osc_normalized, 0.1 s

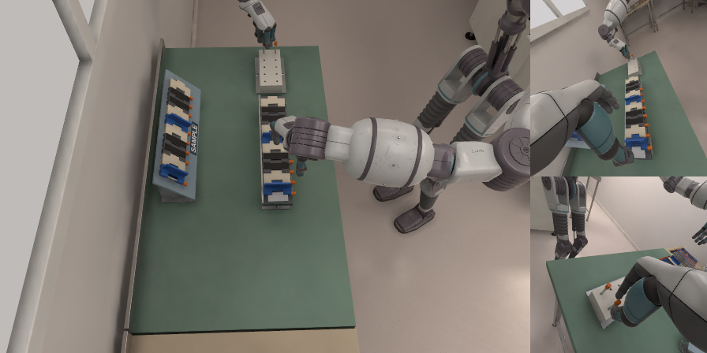R 609 -463 102, -1 0 -100, -21 98 0, 8, tips 21 38 153, 23 77 155, 8 55 93. L 801 126 268, 0 0 -100, 3 100 0, 94, tips 21 0 153, 30 -115 155, 6 -115 155. Base. Camera 1166 728 1282, -23 -47 -85, -91 42 1

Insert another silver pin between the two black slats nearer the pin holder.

[0.004, 0.001, -0.006, 0.000, 0.000, 0.000, 0.95, 0.000, 0.000, 0.000, 0.001, -0.011, 0.001, 0.000, 0.000, 0.000, 0.000, 0.000, 0.000, 0.000, 0.000, 0.000, -0.59, 0.000, 0.000, 0.000, 0.000, 0.000, 0.000, 0.000, 0.000, 0.000, 0.000, 0.000, 0.000]
